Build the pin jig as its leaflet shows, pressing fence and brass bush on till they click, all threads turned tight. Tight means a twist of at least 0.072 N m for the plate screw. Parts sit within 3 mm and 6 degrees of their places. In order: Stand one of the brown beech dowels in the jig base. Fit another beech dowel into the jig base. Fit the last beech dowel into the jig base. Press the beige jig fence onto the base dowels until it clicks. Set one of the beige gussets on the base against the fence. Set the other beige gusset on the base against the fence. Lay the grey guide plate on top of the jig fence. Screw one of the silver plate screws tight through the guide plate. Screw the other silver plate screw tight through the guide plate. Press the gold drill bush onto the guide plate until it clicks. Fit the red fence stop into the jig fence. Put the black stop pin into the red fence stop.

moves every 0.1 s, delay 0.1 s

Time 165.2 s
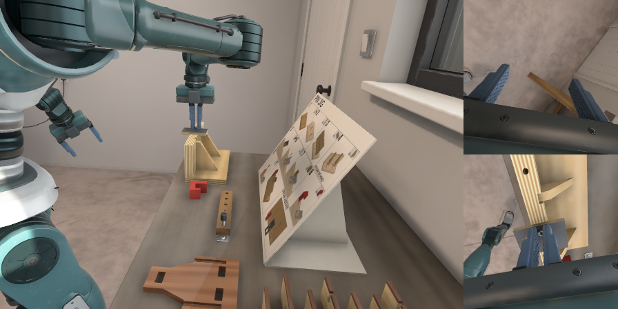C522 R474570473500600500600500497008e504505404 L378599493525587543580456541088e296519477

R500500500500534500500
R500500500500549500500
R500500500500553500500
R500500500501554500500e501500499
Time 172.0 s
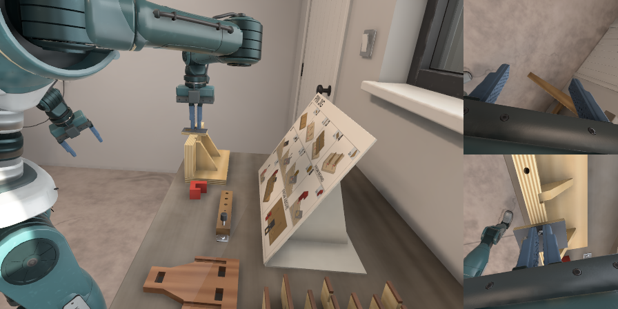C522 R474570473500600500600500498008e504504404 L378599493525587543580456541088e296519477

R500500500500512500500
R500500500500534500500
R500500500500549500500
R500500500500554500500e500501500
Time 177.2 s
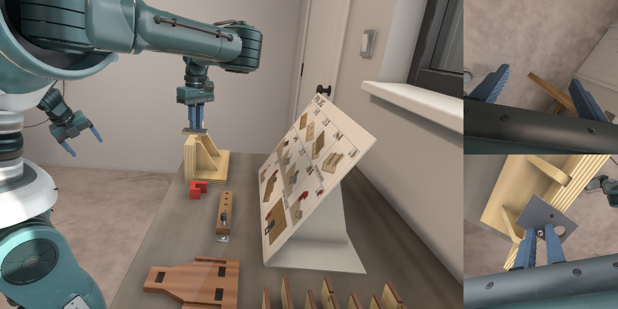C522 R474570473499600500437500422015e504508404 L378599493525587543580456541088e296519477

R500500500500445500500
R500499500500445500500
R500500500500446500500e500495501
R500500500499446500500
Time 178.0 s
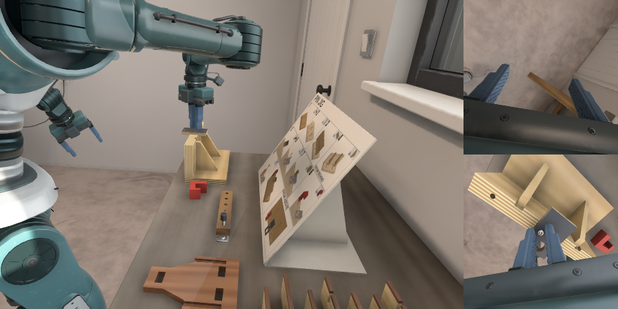C522 R474570472500600500582500443015e504506404 L378599493525587543580456541088e296519477

R500500500500449500500
R500500500500468500500
hold
hold
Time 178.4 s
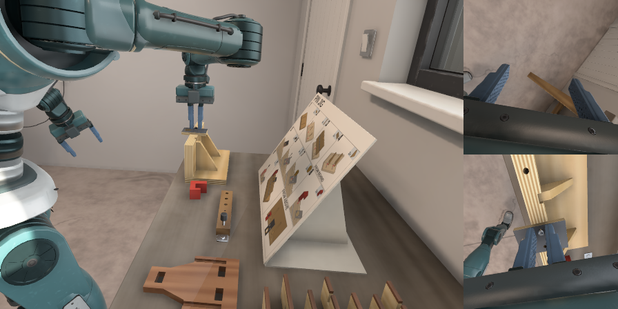C522 R474570472500600501600500498015e504505404 L378599493525587543580456541088e296519477

hold
R500500500500500500485
hold
hold
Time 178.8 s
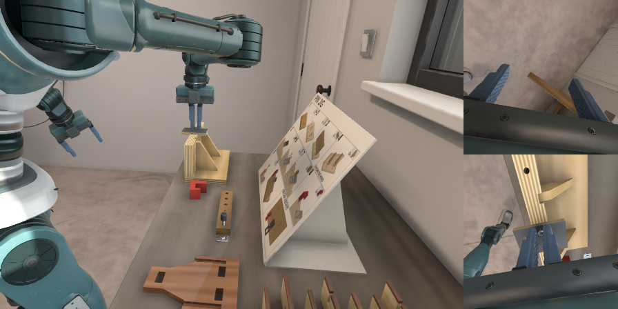C522 R474570472501600501600500498008e504505404 L378599493525587543580456541088e296519477

hold
R500500500500512500500
R500500500500534500500e500499500
R500500500500549500500
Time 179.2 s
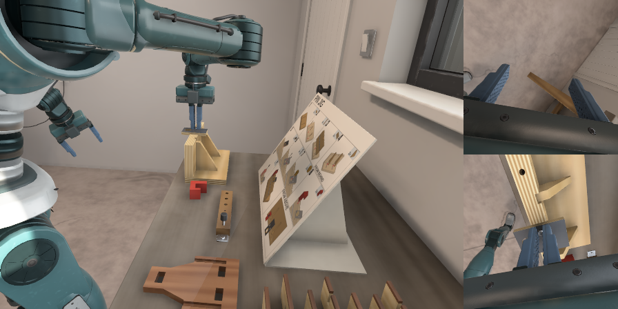C522 R474570472500600500599500484008e504505404 L378599493525587543580456541088e296519477

R500500500500554500500
R500500500501554500500e500501500
R500500500501554500500
R500500500500555500500
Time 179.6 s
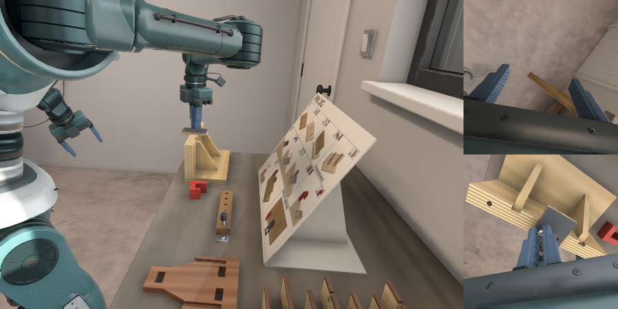C522 R474570473500600500557500418008e504505404 L378599493525587543580456541088e296519477

R500500500500555500500
R500500500500554500500e500500500
R500500499500554500500
R500500499500554499500
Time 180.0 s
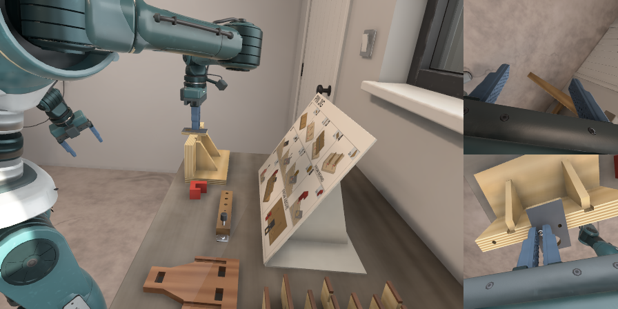C522 R474570473500600500469500405008e504507404 L378600493525587543580456541088e296519477

R500500499500554499500
R500500499501554500500e500503500
R500500499501555500500
R500500499500555500500
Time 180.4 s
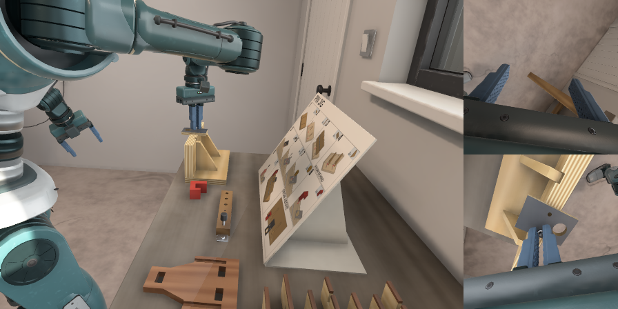C522 R474570473500600501409500458008e504508403 L378599493525587543580456541088e296519477

R500500499500554500500e500501500
R500500500500554500500
R500500499500554500500
R500500499500554500500
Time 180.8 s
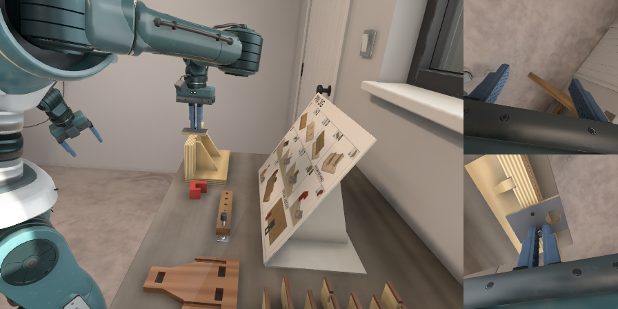C522 R474570473500600500404500527008e504509403 L378600493525587543580456541088e296519477

R500500499500555500500e499502501
R499500500500555500500
R499500500500554499500
R499500500501554499500e500503499
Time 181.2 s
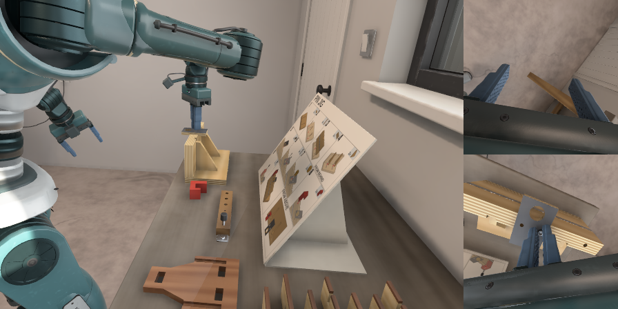C522 R474570472500600500455500589008e503511403 L378599493525587543580456541088e296519477

R500500500501554500500
R500500500501554500500
R499500500500554500500e499503500
R499500500500542500500
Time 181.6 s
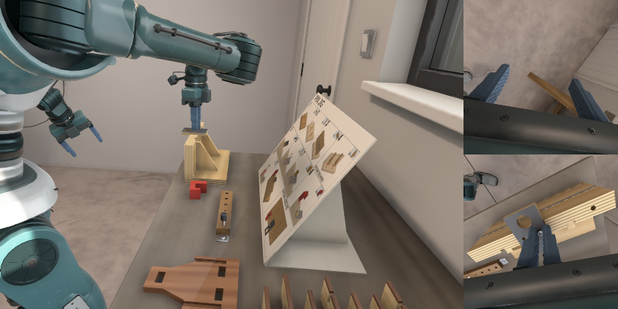C522 R474570472500600500534500594008e503513403 L378599493525587543580456541088e296519477

R499500500500521500500
hold
hold
R500500500501499500510
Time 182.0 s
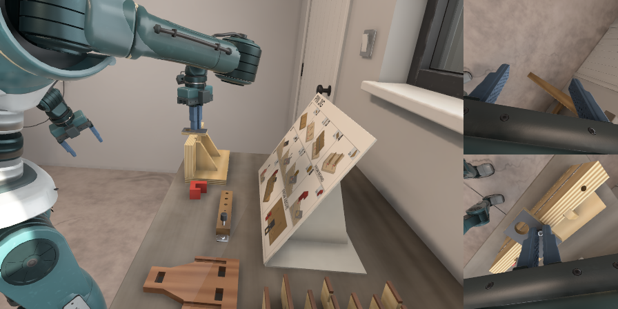C522 R474570472500600500559500581008e503513403 L378599493525587543580456541088e296519477

R500500500501500500507
R500500500500500501500
hold
R500500500500496500500
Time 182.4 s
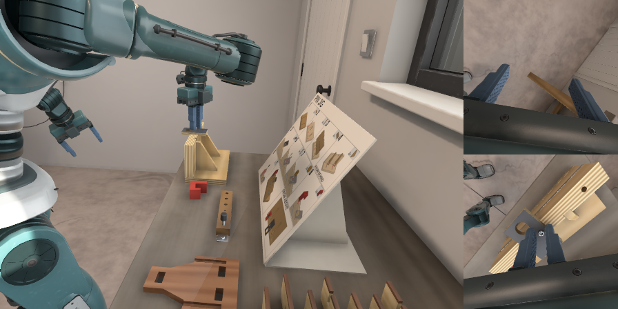C522 R474570472500600500559500581015e503513403 L378599493525587543580456541088e296519477

R500500500500477500500
R500499500500457500500
R500500500500448500500
R500500500499446500500e501494500
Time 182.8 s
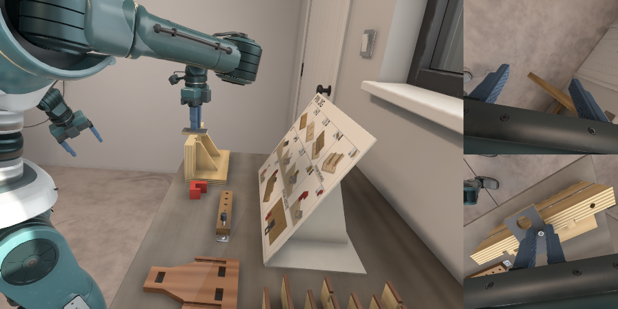C522 R474570472500600501509499600015e503513403 L378599493525587543580456541088e296519477

R500500500499446500500
R500500500500446500500
R500500500500445500500e501495500
R501500500500445500500
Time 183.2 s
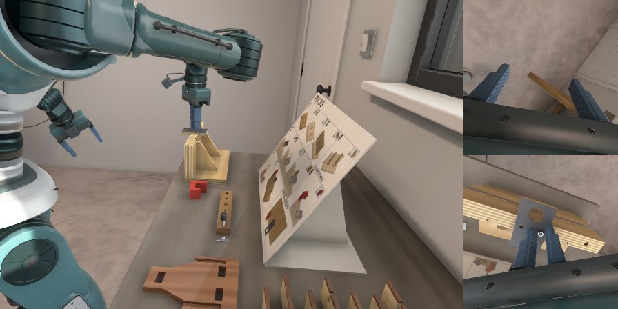C522 R474570472500600501433500575015e504510403 L378599493525587543580456541088e296519477

R500500500499446500500
R500500500499446500500e500496501
R500500500500446500500
R500500500500446500500
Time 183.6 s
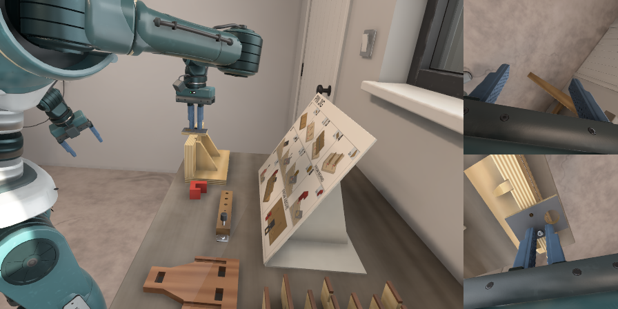C522 R474570472500600500401500513015e504509403 L378600493525587543580456541088e296519477

R500500500499445500500e500495501
R500500500499445500500
R500500500500446500500
R500500500500446501500
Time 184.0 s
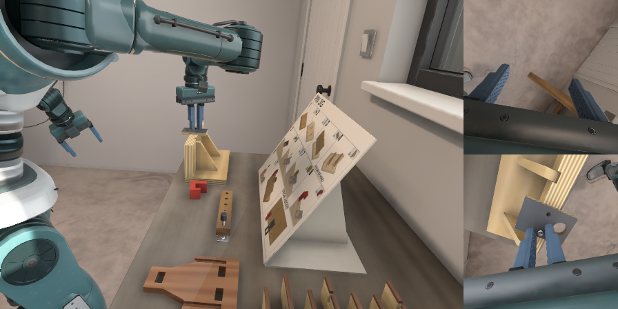C522 R474570472500600500430500429015e504508404 L378600493525587543580456541088e296519477

R500500500499446500500e500494501
R500500500499445500500
R500499500500445500500
R500500500500446500500
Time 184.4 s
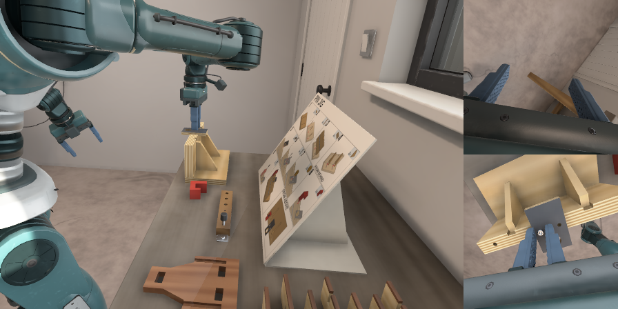C522 R474570472500600500505500400015e504506404 L378600493525587543580456541088e296519477

R500500500500446500500
R500500500499446500500e499496502
R500500500499446500500
R500500500500446501500
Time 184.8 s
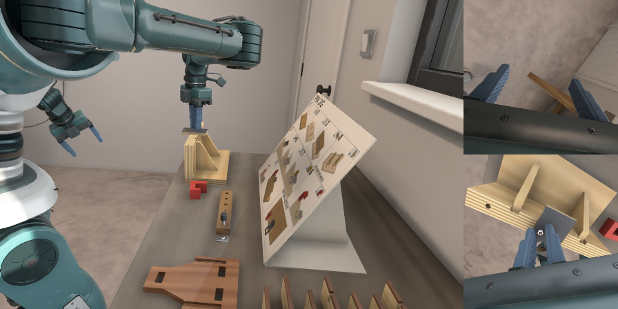C522 R474570472500600500569500428015e504506404 L378599493525587543580456541088e296519477

R500500500500445501500e501498499
R500500500500449500500
R500500500500468500500
hold
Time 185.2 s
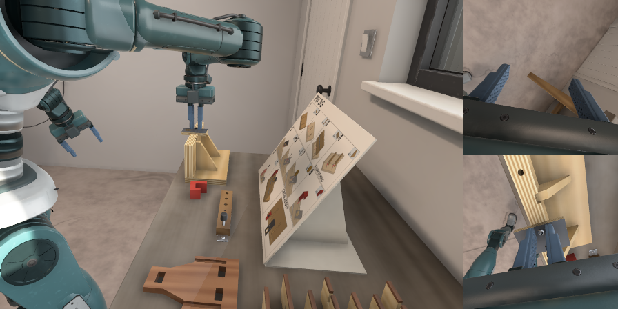C522 R474570472500600500600500495015e504505404 L378599493525587543580456541088e296519477

hold
hold
R500500500500500500485
hold
hold
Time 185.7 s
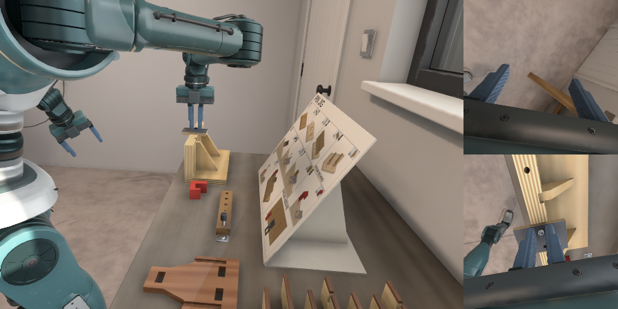C522 R474570472500600500600500499012e504505404 L378599493525587543580456541088e296519477

hold
R500500500500512500500
R500500500500534500500e500499500
R500500500500549499500
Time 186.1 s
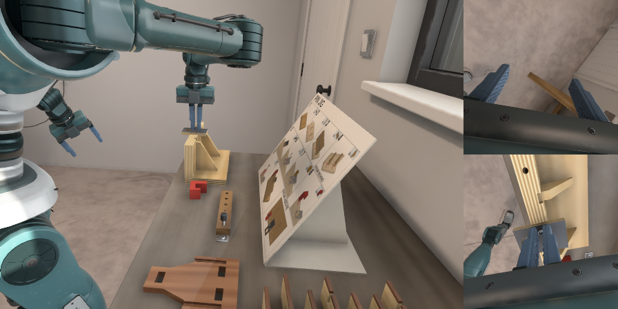C522 R474570472500600500600500492008e504505404 L378599493525587543580456541088e296519477

R500500500500554499500
R500500500500555500500
R500500500501554500500e500501500
R500500500501554500500
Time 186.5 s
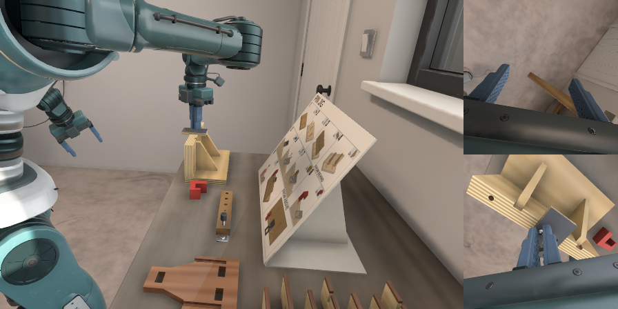C522 R474570472500600500565500424008e504506404 L378599493525587543580456541088e296519477

R500500500500554500500
R500500500500554500500e500501500
R500500500500555499500
R500500500500555499500
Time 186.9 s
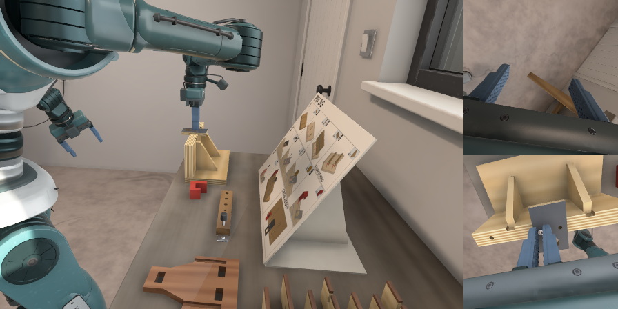C522 R474570472500600500490500401008e504507404 L378600493525587543580456541088e296519477

R500500499500554500500e500501500
R500500499501554500500
R500500499501554500500
R500500499500554500500
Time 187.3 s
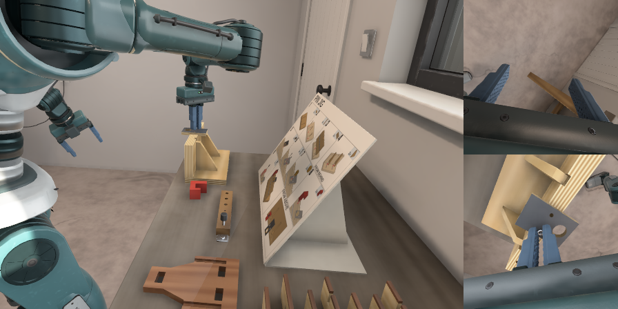C522 R474570473500600500420500440008e504507404 L378600493525587543580456541088e296519477

R500500499500555500500e500501500
R500500499500555500500
R500500499500554500500
R500500499500554500500
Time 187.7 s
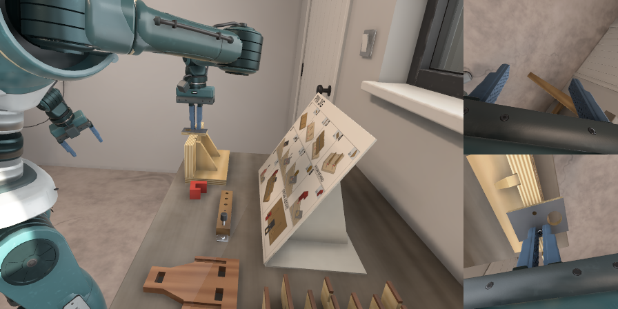C522 R474570473500600501402500518008e504509403 L378600493525587543580456541088e296519477

R499500499500554500500e500502499
R499499500500554500500
R499499500500554500500
R499499500501554500500
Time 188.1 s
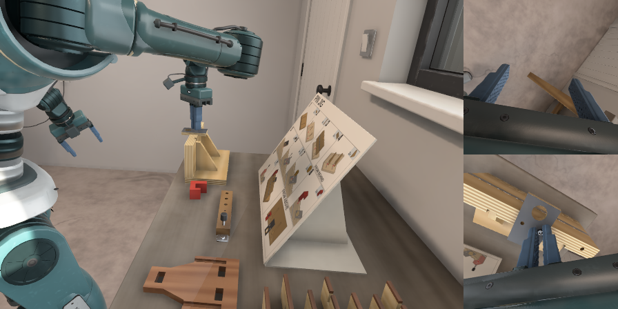C522 R474570472500600500445500584008e503510403 L378599493525587543580456541088e296519477

R499499500501554500500e500503499
R499499500501555500500
R499499500501555500500
R499499500501542500500
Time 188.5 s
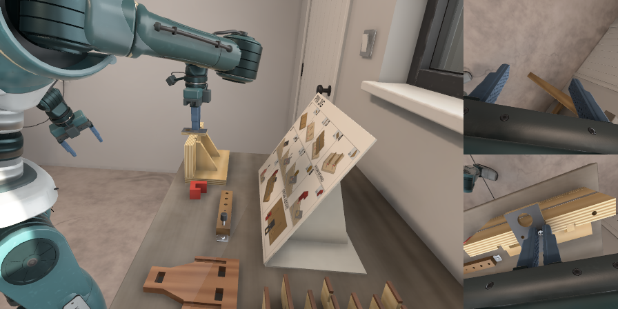C522 R474570472500600500524500597008e503512403 L378599493525587543580456541088e296519477

R499499500500520500500e500499501
hold
hold
hold
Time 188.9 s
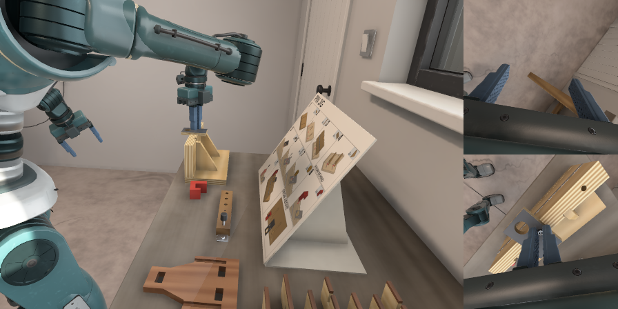C522 R474570472500600500558500581008e503513403 L378599493525587543580456541088e296519477

R500499500500500500510
R500499500500500500507
hold
R500501500
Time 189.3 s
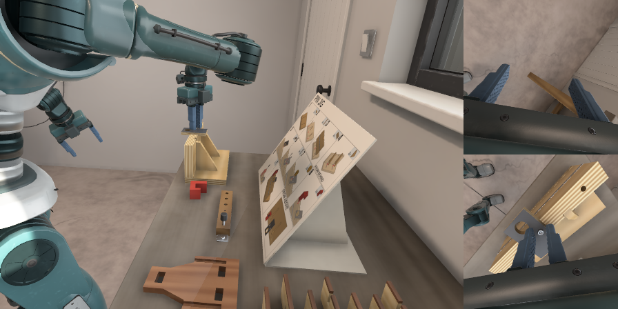C522 R474570472500600500558500581015e503513403 L378599493525587543580456541088e296519477

R500501500500488500500
R500501500500466500500
R501500500500451500500
R501500500499447500500e501494500
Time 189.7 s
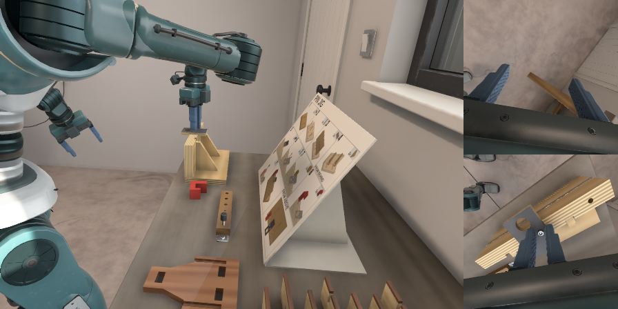C522 R474570472500600501529499596015e503513403 L378599493525587543580456541088e296519477

R500500500499446500500
R499500500500445501500
R500500500500445501500e501494501
R501500500499446500500
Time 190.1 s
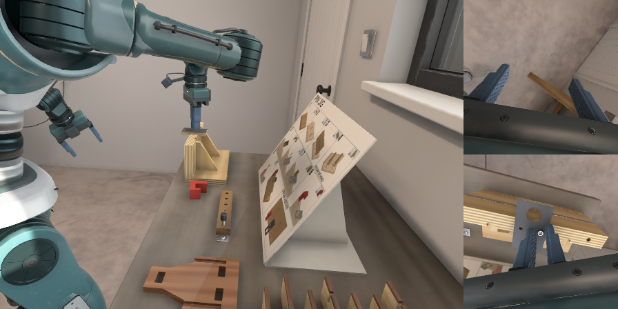C522 R474570472500600501449499586015e503511403 L378600493525587543580456541088e296519477

R500500500499446500500
R499500500500446500500
R500499500500446500500
R501500500500446500500e500494502
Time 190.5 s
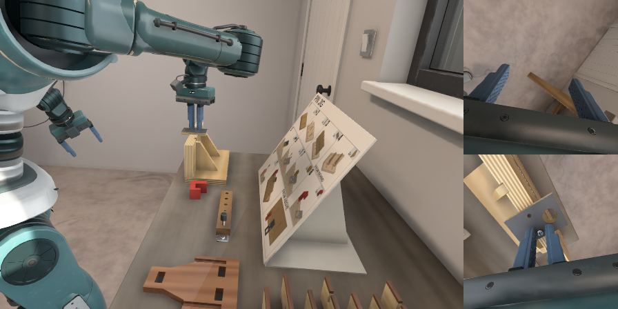C522 R474570472500600501403500523015e504509403 L378599493525587543580456541088e296519477

R500500500499446500500
R500500500499445500500
R500500500500445500500
R500500500500446500500
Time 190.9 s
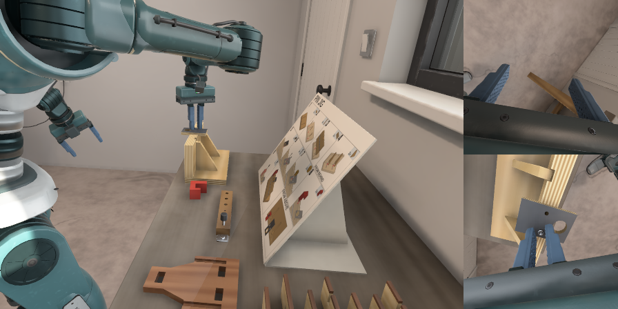C522 R474570472500600500417500444015e504508404 L378599493525587543580456541088e296519477

R500500500500446500500e500496501
R500500500499446500500
R500499500499446500500
R500500500499446500500e500495501
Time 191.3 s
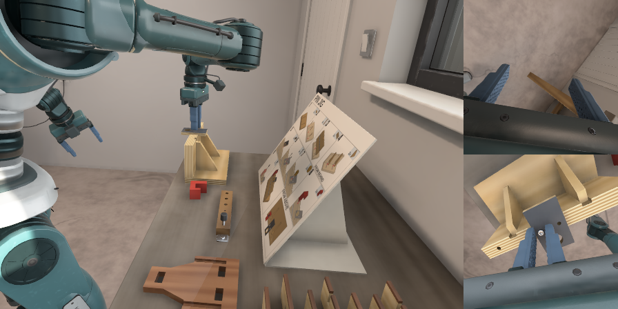C522 R474570472500600500484500401015e504507404 L378599493525587543580456541088e296519477

R500500500500446501500
R500500500500445501500
R500500500500445500500
R500500500500446500500
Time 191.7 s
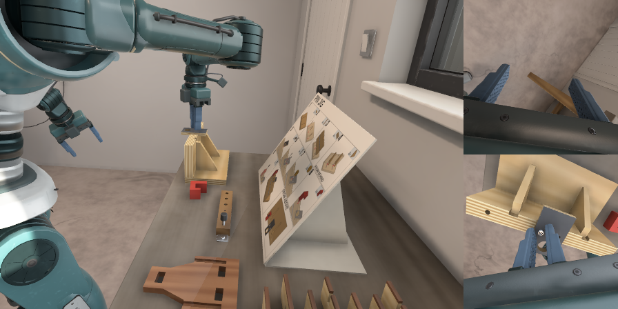C522 R474570472500600500562500421015e504506404 L378599493525587543580456541088e296519477

R500500500499446500500e500496500
R500500500499446500500
R500500500500458500500
R500500499500480500500
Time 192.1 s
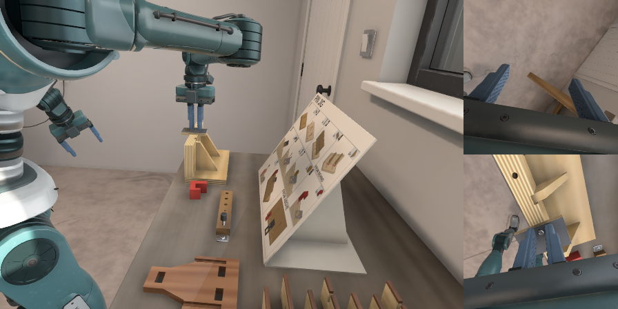C522 R474570472500600500600500494015e504505404 L378599493525587543580456541088e296519477

R500500500500495500500
R500500500
hold
R500500500500500500485
hold
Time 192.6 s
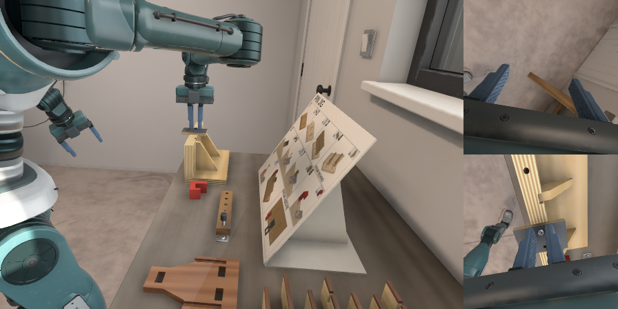C522 R474570472500600500600500499015e504505404 L378599493525587543580456541088e296519477

hold
hold
R500500500500504500500
R500500500500523500500e500499500
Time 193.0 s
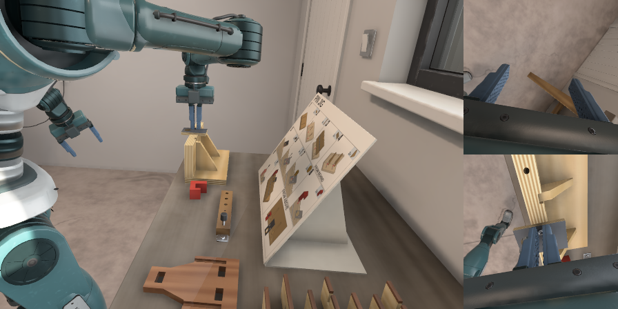C522 R474570472500600500600500499008e504505404 L378599493525587543580456541088e296519477

R500500500500543500500
R500500500501552500500
R500500500501554500500e501500499
R500500500500554500500
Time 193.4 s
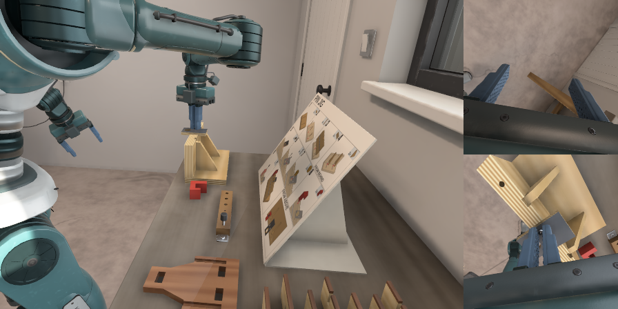C522 R474570472500600500585500448008e504505404 L378599493525587543580456541088e296519477

R500500500500555500500
R500500500500555499500
R500500500500554499500e500502499
R500500500500554500500
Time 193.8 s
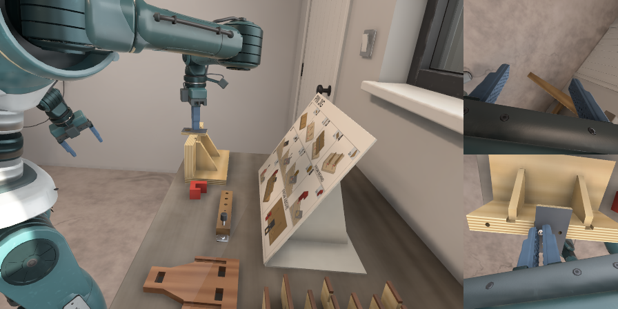C522 R474570472500600500520500402008e504506404 L378599493525587543580456541088e296519477

R500500500501554500500e500501500
R500500500501554500500
R500500500500554500500
R500500500500555500500e500501500
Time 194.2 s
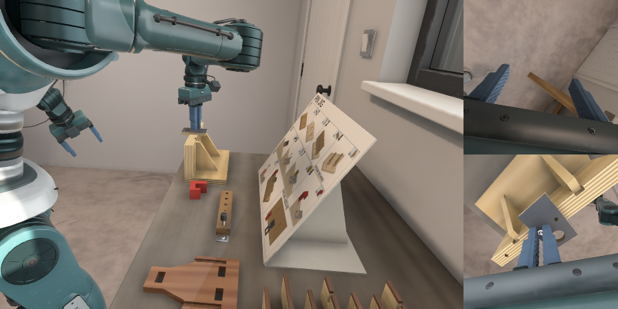C522 R474570472500600500442500418008e504507404 L378599493525587543580456541088e296519477

R500500500500555500500
R500500500500554500500
R500500499501554500500
R500500499501554499500e500501500
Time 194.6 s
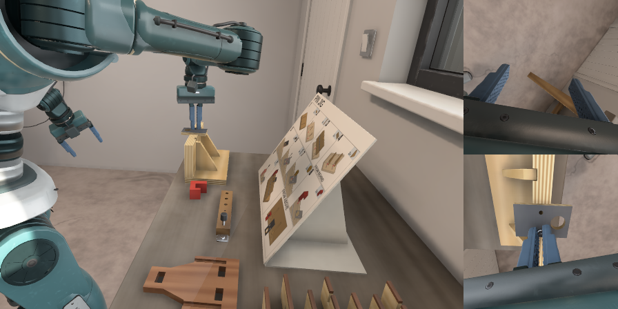C522 R474570472500600500400500497008e504509403 L378599493525587543580456541088e296519477

R500500500500554500500
R500500500500555500500
R500500500500555500500
R500500500500554500500e499502501
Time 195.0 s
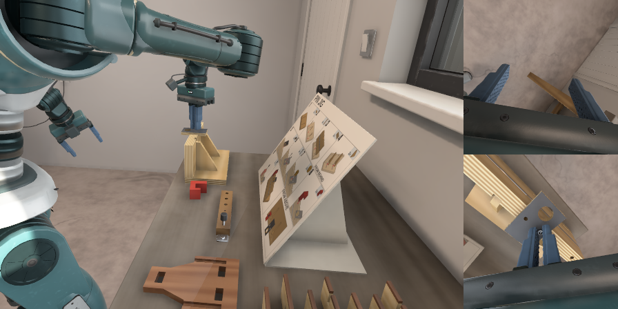C522 R474570472500600500423500563008e504510403 L378599493525587543580456541088e296519477

R500500500501555500500
R500500500501555499500
R500500500500554500500
R500500500500554500500e499503500
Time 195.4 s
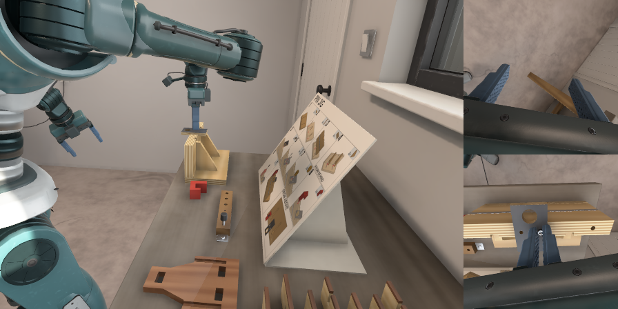C522 R474570472500600500503500600008e503513403 L378599493525587543580456541088e296519477

R500500500500551500500
R499500500500532500500
R500500500500512500500
hold
